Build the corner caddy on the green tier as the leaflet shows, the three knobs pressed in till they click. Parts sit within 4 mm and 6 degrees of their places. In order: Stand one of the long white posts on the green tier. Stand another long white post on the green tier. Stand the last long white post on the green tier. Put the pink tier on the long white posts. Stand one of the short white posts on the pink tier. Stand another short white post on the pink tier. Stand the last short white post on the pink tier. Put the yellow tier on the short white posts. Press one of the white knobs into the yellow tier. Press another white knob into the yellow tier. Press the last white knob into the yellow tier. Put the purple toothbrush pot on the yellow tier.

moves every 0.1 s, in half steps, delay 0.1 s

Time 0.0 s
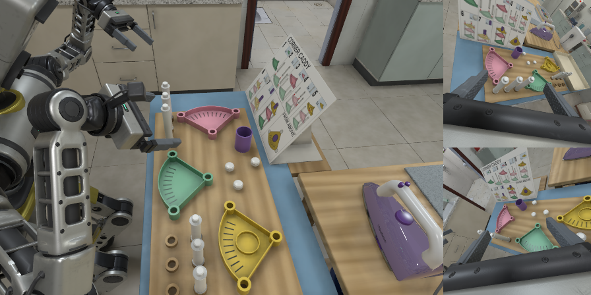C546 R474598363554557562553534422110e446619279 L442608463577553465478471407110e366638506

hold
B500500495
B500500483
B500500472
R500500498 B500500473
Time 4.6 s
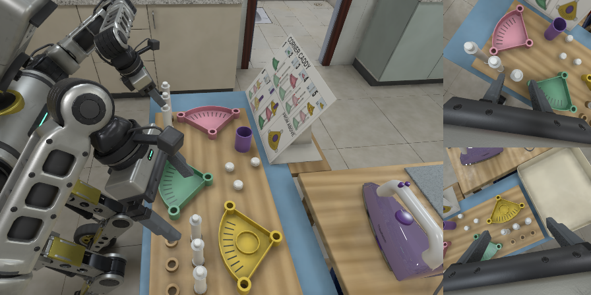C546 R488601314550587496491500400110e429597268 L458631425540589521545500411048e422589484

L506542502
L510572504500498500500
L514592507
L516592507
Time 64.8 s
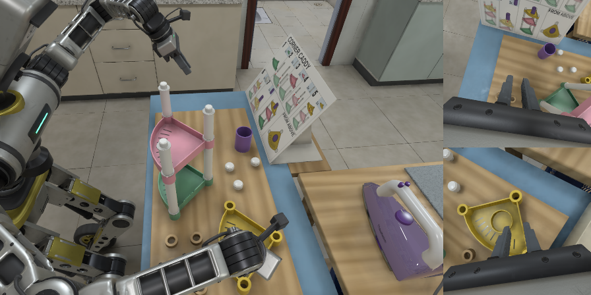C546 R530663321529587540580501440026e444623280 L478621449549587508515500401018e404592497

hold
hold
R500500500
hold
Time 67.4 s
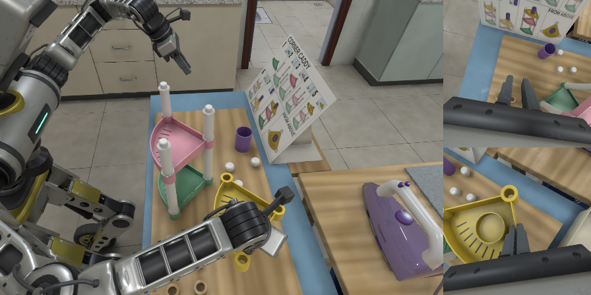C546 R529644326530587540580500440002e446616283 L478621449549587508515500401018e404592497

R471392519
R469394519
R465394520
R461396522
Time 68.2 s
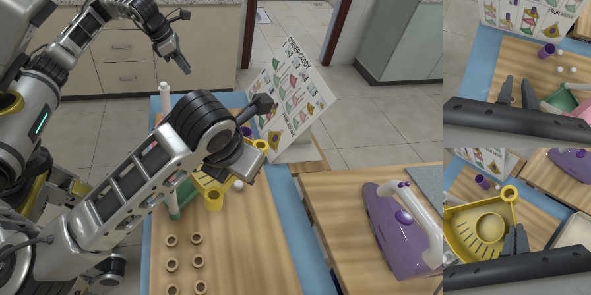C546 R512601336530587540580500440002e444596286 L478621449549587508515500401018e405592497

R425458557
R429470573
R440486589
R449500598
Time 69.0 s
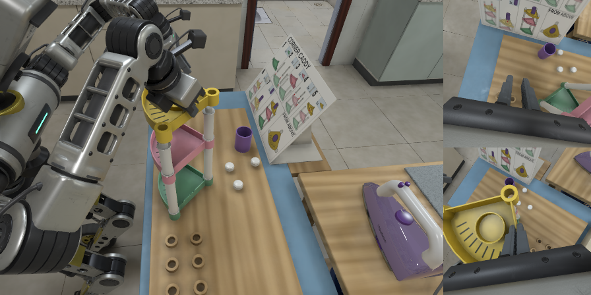C546 R488596368530587539580499440002e444589292 L478621449549587508515500401018e405592497

R495522512
R498506504
R500500500
hold
hold
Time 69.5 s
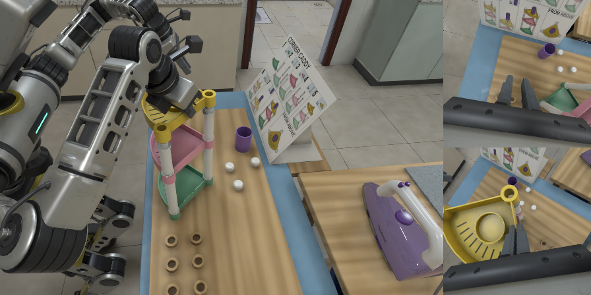C546 R487600371530587540580500440002e445590293 L478621449549587508515500401018e404592497

R500502500
R498506500500502502500
R498514500
R500518498
R500520498
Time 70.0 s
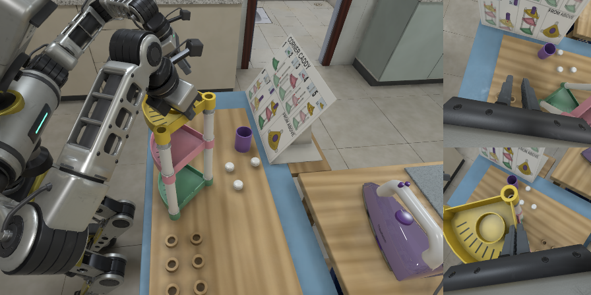C546 R486602371529587539580500440002e445591293 L478621449549587508515500401018e404592497

R500518500
R500512502
hold
hold
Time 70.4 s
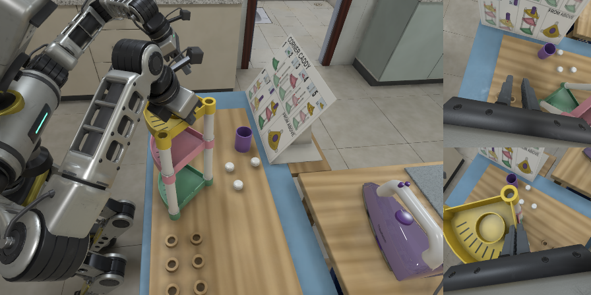C546 R487605371530587540580500439002e446593291 L478621449549587508515500401018e404592497

R500502500500500500516
hold
hold
hold
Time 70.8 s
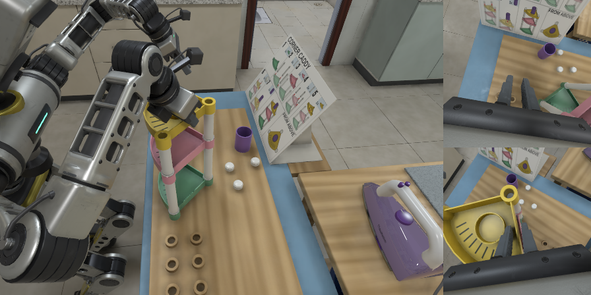C546 R487605371530587540580500439018e446593291 L478621449549587508515500401018e404592497

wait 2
R494472494
R492448490
R497444488
R507462488500498500500
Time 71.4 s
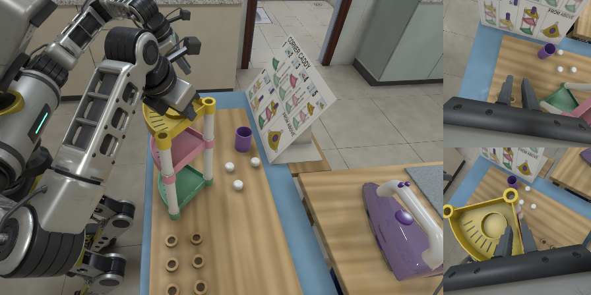C546 R486598369530587540580500439018e445590292 L478621449549587508515500401018e404592497

R523490487500496500500
R539516488500496500503
R557546489500496500500
R566566491500494500504
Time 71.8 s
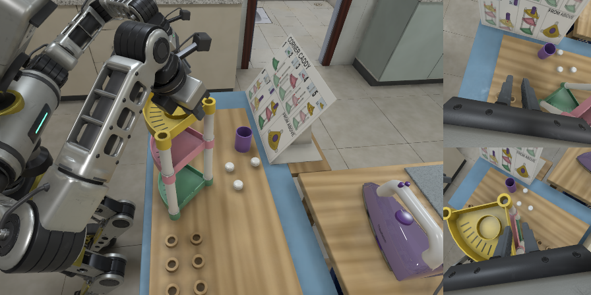C546 R491597367529587541581500442021e445590293 L478621449549587508515500401018e404592497

R568582491500494500500
R564588495500494500507
R558594497500494498500e512542499
R552598500500496498509
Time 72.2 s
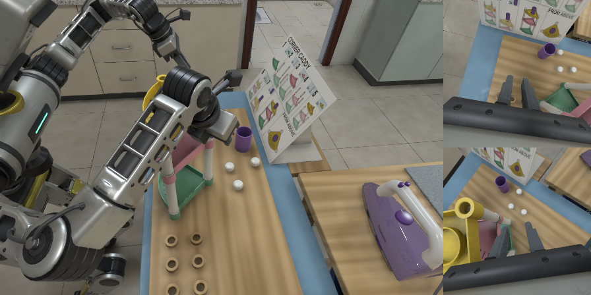C546 R505615365526587542584501446032e449599293 L478621449549587508515500401018e404592497

R546600502500496500500
R540602508500496500507
R533602516500496500500
R527602523500496498503
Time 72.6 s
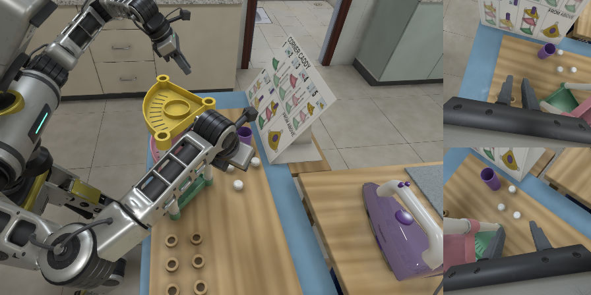C546 R515637366525587542586500448048e451608295 L478621449549587508515500401018e404592497

R520600535500494498500
R512594543502494500500
R504574542502494500500
R500552536500494500500
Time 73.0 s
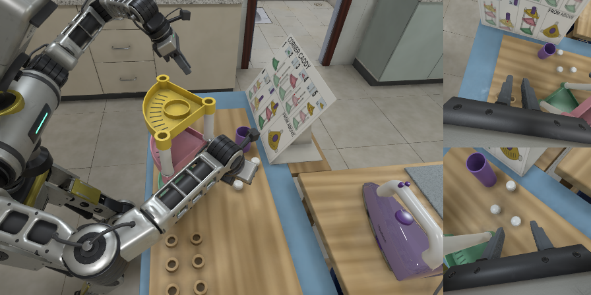C546 R519657374523587544588501452051e454618300 L478621449549587508515500401018e404592497

R499526520
hold
R500500500
hold
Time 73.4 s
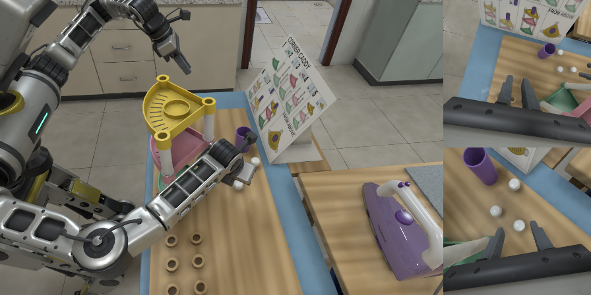C546 R518662378522587544589501454051e455622303 L478621449549587508515500401018e404592497

hold
hold
R504526506500500498500
R507554512
R507564514
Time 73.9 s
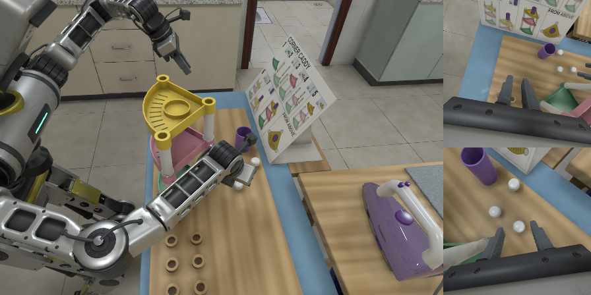C546 R519666379523587544589500454051e455623303 L478621449550587508515500401018e404592497

R506552510
R502530506
R502512502
hold
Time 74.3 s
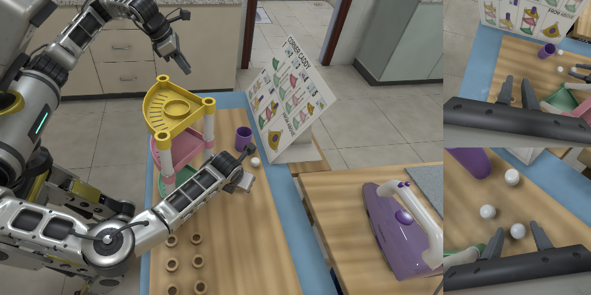C546 R520675381523587544589500454051e455628306 L478621449549587508515500401018e404592497

R500500500500500500460
R500500500500500500460
R500500500500500500460
R500500500500500500490
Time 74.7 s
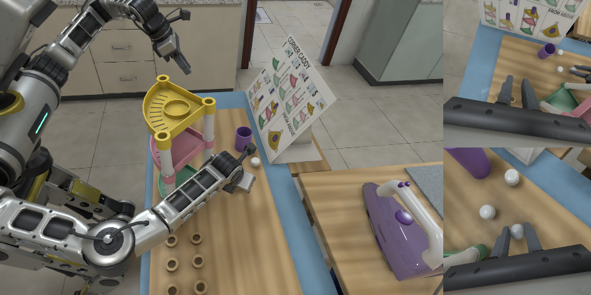C546 R520675381523587544589500454028e455628306 L478621449549587508515500401018e404592497

R500498500500500500490
R500498500500500500490
hold
R500500500
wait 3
R500472498
R502440498
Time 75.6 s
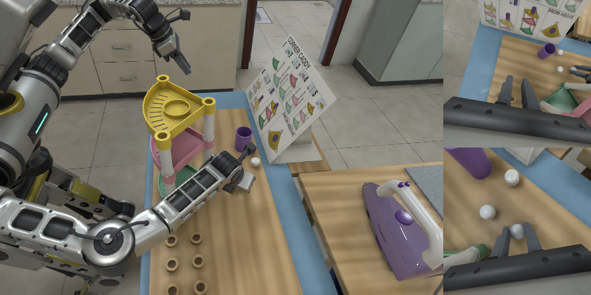C546 R520675381523587544589500454028e455628306 L478621449549587508515500401018e404592497

R504410494500502500500
R506400490
R511394484500502500500
R511394482500502500500
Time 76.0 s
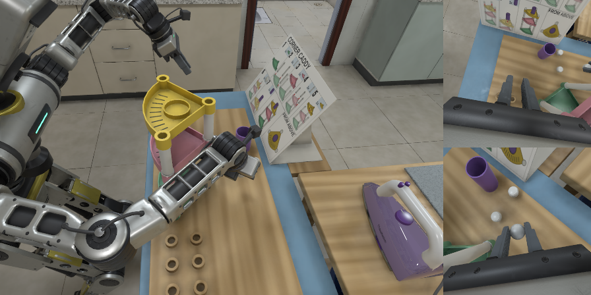C546 R521655379524586544588500453028e456620306 L478621449549587508515500401018e404592497

R511394482500504500500
R509392484
R505392486500504500500
R498392490500504500500
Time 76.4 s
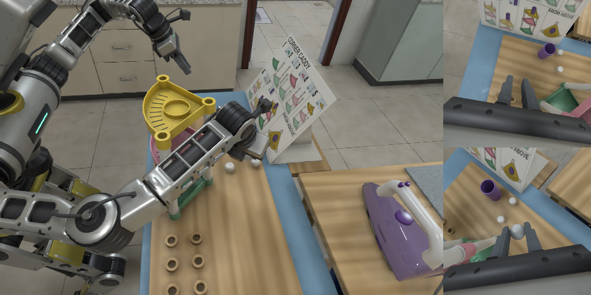C546 R523632375525586544587500451028e456609308 L478621449549587508515500401018e404592497

R492394494500506500500
R486394499500506500500
R478396507498506500500
R467402514498506500500
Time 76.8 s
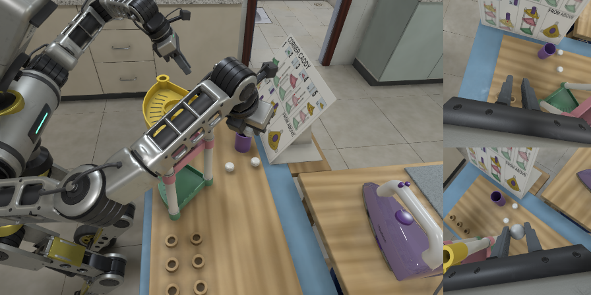C546 R521610374526586543585500447028e454596313 L478621449549587508515500401018e405592497

R453414526500508500500
R442430533500508500500
R430450545500508500500
R421466552500508500500
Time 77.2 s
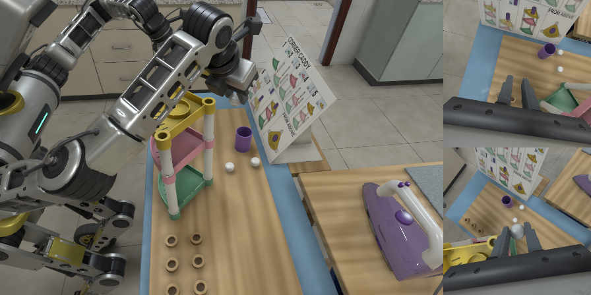C546 R511593380529587541582500443028e450586318 L478621449549587508515500401018e405592497

R415478556500508500500
R411484558500508502500
R411488560500508502500
R411490560500508502500
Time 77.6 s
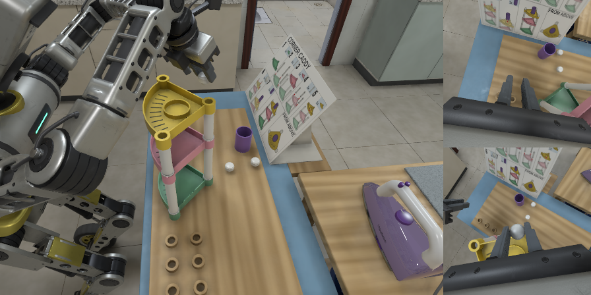C546 R492588392531587539578500438028e448581317 L478621449549587508515500401018e405592497

R411494558500508500500e483472519
R415500554500510500500
R430510543500510500500
R447522530500508502500
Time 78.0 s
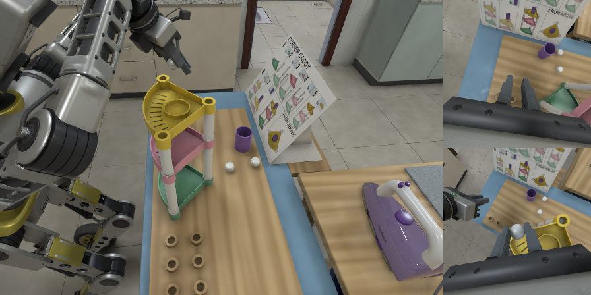C546 R474587404534587536574499432028e444576322 L478621449549587508515500401018e405592497

R467534516502506502500
R482538509
R494526504500502500500
hold
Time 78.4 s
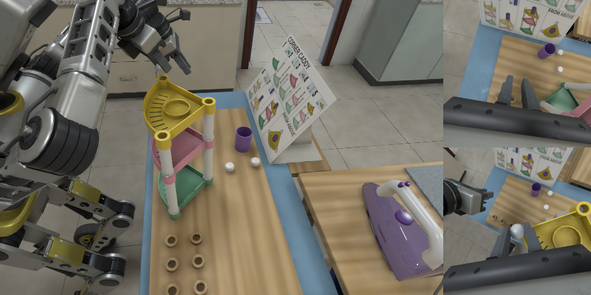C546 R467594407535587536571500430028e444576322 L478621449549587508515500401018e404592497

hold
R500500500
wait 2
R500504498
R500508498
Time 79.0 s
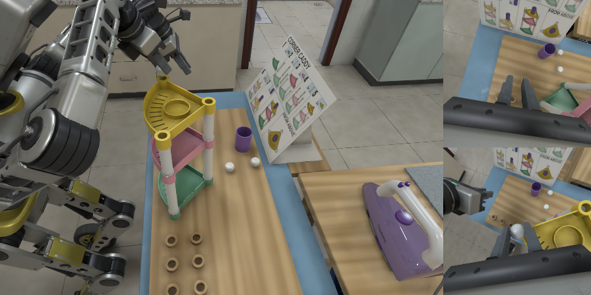C546 R467595408535587535571500429028e445576322 L478621449549587508515500401018e404592497

R500512498
R500514500
R502516500
R502518500
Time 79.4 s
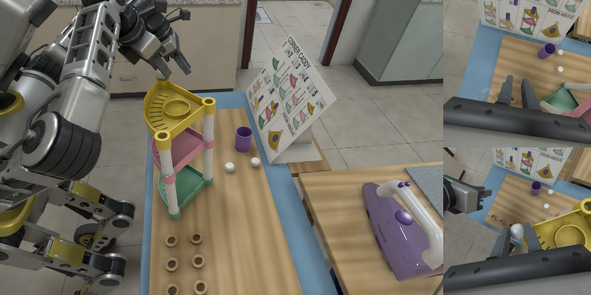C546 R467597407535587535571500429028e445577321 L478621449549587508515500401018e404592497

R500516500
R500516502
R502522502
R502528502
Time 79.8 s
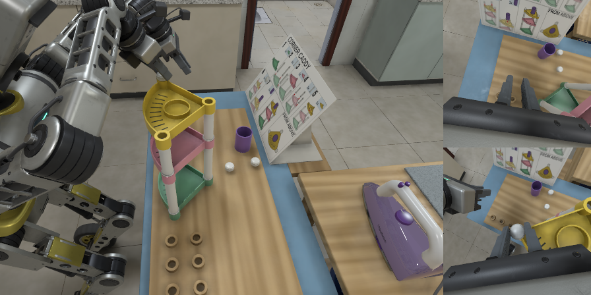C546 R468599407536586536570500429028e446578321 L478620449550587508515500401018e404592497

hold
hold
R502516502
R500506500
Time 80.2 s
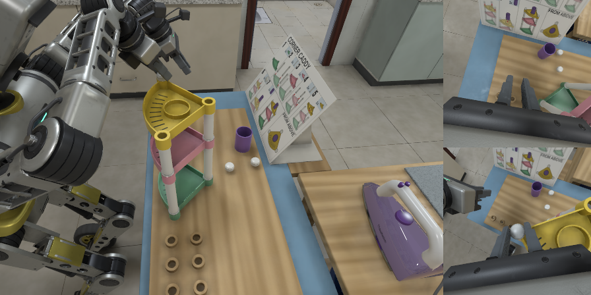C546 R467599407537586537571500429028e446578320 L478621449550586508515500401018e404592497

R500498500
R500492500
R500490500
hold
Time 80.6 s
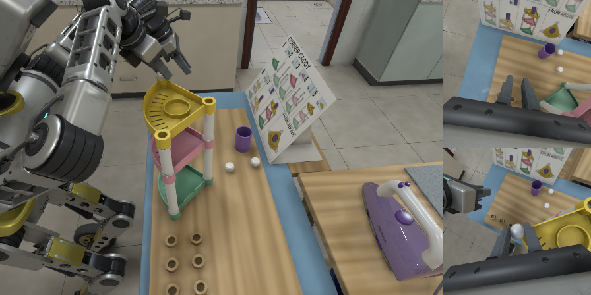C546 R468598407535587535571500429028e446578321 L478621449549587508515500401018e404592497

hold
hold
R500504500
R500508500500500500516
R500508500
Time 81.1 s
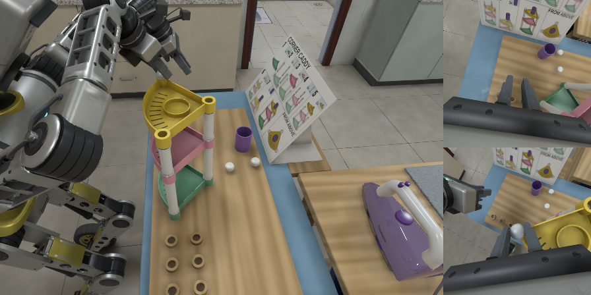C546 R467598407535587535571500429033e446578321 L478621449549587508515500401018e404592497

hold
hold
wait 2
R494472494 L523506487500502500500
R489446485 L547514472500502502500
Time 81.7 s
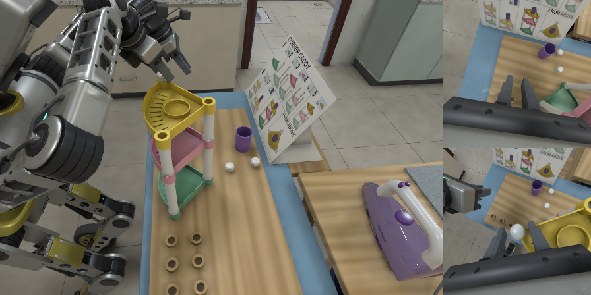C546 R467599407535587535571500429044e446578321 L478621449549587508515500401018e404592497

R491444474500504500500 L568524459500504502500
R500458460500508500500 L578528452500504502503
R511476438500514500500 L583532448
R518490419500522500500 L583532446500504500503e565496441
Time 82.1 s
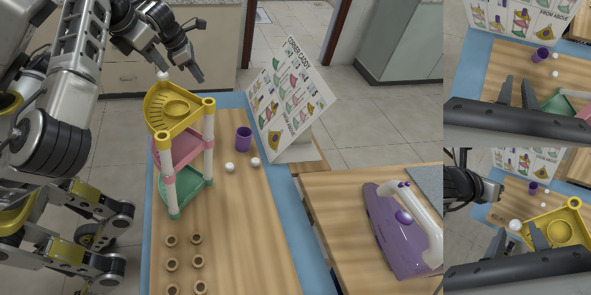C546 R466589402536587534569500427044e443574319 L491625442548587506513500401021e416590490

R525502401500528500500 L581534444500504500500e563500437
R527506391500532500500 L579536444500504500505e561508435
R531510385500534500500 L577540442500504500500e559516431
R531514385498536500500 L575542441500504502508e555520427
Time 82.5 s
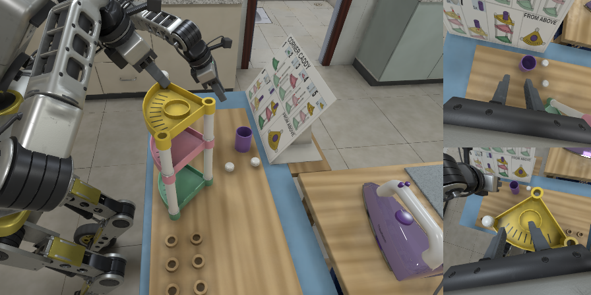C546 R471588382542586527554501416044e441575304 L508632430547588505510500401029e430591476

R529516387498536500500 L571544439498504502500
R529516387498536500500 L567548437498504500508
R529518387500536500500 L563554437500506500500
R527520387500534502500 L557558437500506500506
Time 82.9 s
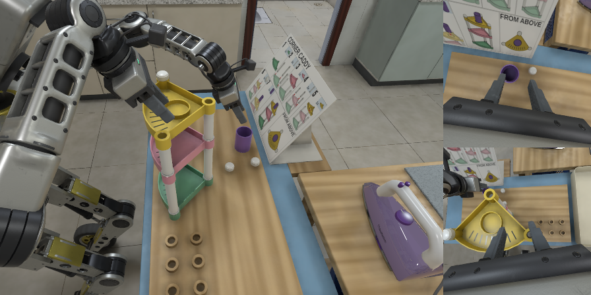C546 R477591358548586515530500405044e437579289 L523642417546589503507500400045e441596460

R527522387500532502500e469526440 L547564444500506502500
R527524389498528500500e467526444 L534568454500506502500
R525524389498526500500 L517564469500506500500
R525524393500524500500 L505552482500506500500
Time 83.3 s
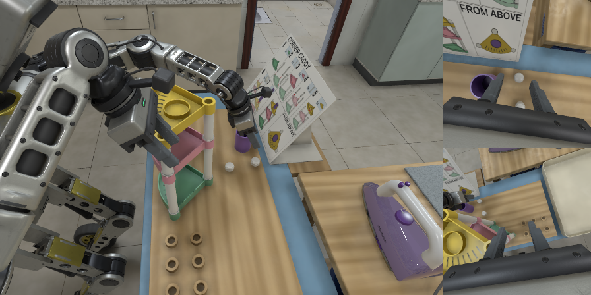C546 R483596334550587504507500400044e431585276 L533655406544590501503500400051e448605443

R520520413500520500500 L498528494
R515514435498514500500 L498508498
R508508464498508500500 L500500500
hold
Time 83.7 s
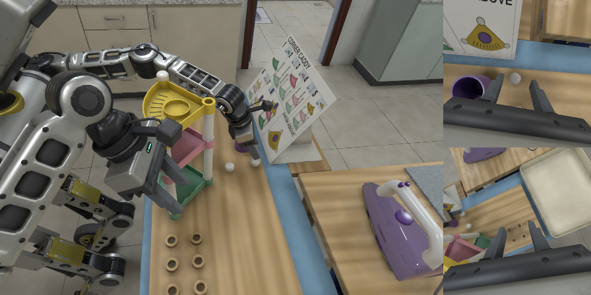C546 R488600315550587496492500400044e425591268 L534662403544590500500500400051e449609442

hold
hold
hold
L504528502
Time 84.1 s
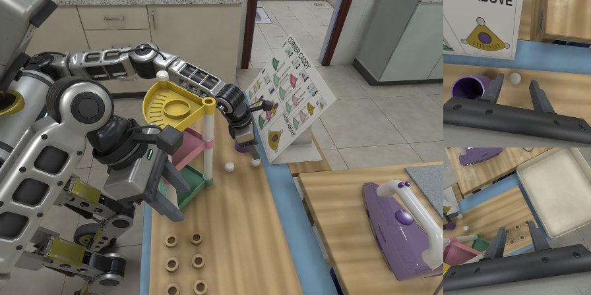C546 R488601314550587495491500400044e425592267 L534662403544590500500500400051e449609442

L506554502
L508564500
L510552500500500498500
L508530500
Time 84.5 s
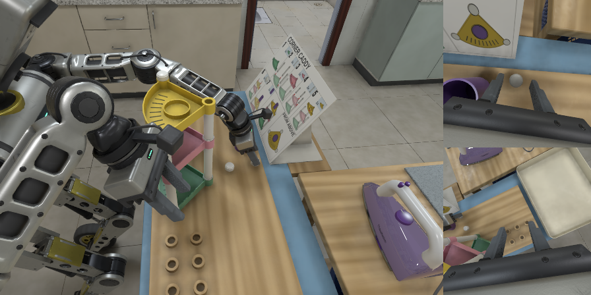C546 R488601314550587495491500400044e425592267 L535671403544590500500500400051e449614440

L504510500
L500500500
L498500500500500500460
L500500502500500500460
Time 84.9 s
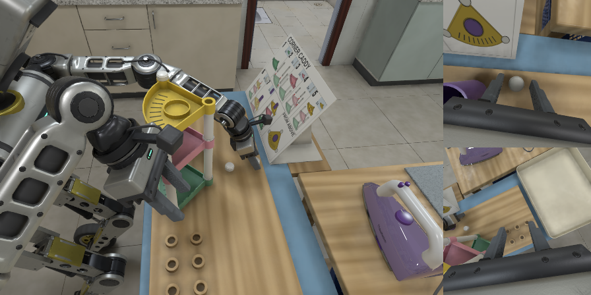C546 R488601314550587495491500400044e425592267 L536675403544590500500500400051e449616439

L500500500500500500460
L500500500500500500472
hold
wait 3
L500472500
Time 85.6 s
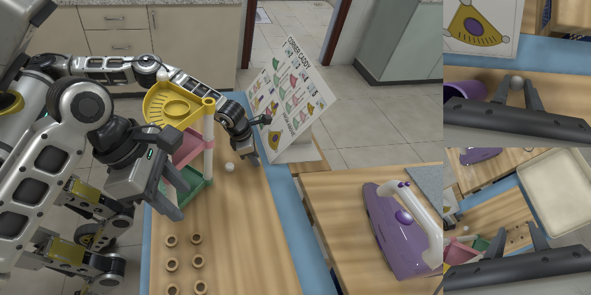C546 R488601314550587495491500400044e425592267 L536675403544590500500500400028e449616439

L498440500
L492412502500502500500
L482402503500504500500
L476396507500506500500
